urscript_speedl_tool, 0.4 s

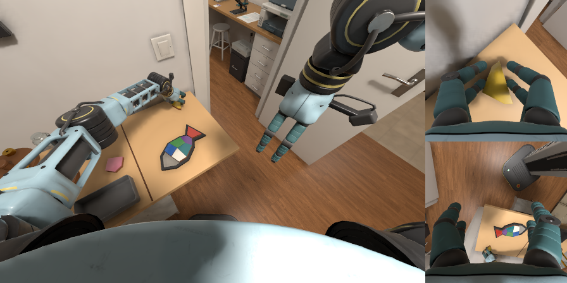R 162 271 190, 0 100 0, -65 0 -76, 112, tips 19 -66 131, 19 66 131, -19 66 131, -19 -66 131. L -195 545 607, 8 85 52, 99 0 -16, 31, tips 19 25 130, 19 -22 130, -19 -27 130, -19 27 130. Base. Camera 572, 0 85 52, 100 0 0

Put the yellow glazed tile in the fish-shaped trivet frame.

speedl(in_tool([0.000, 0.000, 0.000, 0.00, 0.00, 0.00]), a=5) # right
rq_move(0) # right
set_thumb([0.000, 0.000, 0.000]) # right
set_index([0.000, 0.000, 0.000]) # right
set_middle([0.000, 0.000, 0.000]) # right
set_ring([0.000, 0.000, 0.000]) # right
speedl(in_tool([0.002, 0.000, -0.005, 0.00, 0.00, 0.00]), a=5) # left
rq_move(255) # left
set_thumb([0.000, -0.036, -0.014]) # left
set_index([0.000, 0.062, -0.024]) # left
set_middle([0.000, 0.061, -0.023]) # left
set_ring([0.000, -0.066, -0.025]) # left
set_base([0.000, 0.000, 0.000])
